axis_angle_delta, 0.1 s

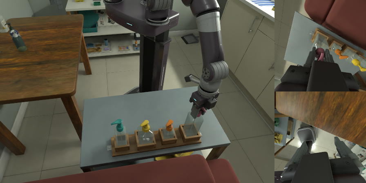R 345 -404 370, 0 0 -100, 0 -100 0, 94. L 269 636 194, 1 1 -100, 96 -28 1, 32. Camera 765 790 789, -48 -51 -72, -73 68 0

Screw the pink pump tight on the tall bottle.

right position: 0.0 0.0 0.0; rotation: 0.16 -0.94 0.30 0.1
left position: -0.2 -0.3 0.0; rotation: 0.01 0.01 -1.00 28.5; gripper: 2.2
